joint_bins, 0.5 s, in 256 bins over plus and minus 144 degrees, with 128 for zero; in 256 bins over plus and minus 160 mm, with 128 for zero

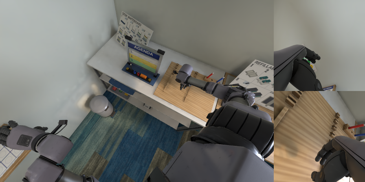R joints -26 54 92 41 -87 93, 196 -599 63, -32 40 -86, -15 -92 -37, 25, tips 15 27 124, 22 67 125, 5 67 125, -11 40 66, -27 38 59. L joints 9 5 132 149 66 -149, 560 273 397, 65 28 -71, -57 -45 -69, 96, tips 15 12 123, 26 -105 124, 5 -106 125, -16 -106 122, -40 -102 103. Torso joints 579. Base. Camera 202 -42 869, 29 -28 -92, -70 -71 0

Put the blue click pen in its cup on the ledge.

115 139 120 138 143 130 67 128 128 128 128 128 128 128 128 128 128 128 128 128 128 128 128 128 128 128 128 128 255 128 128 128 128 128 128 128 128 128 128 128 128 128 128 128 128 128 128 128
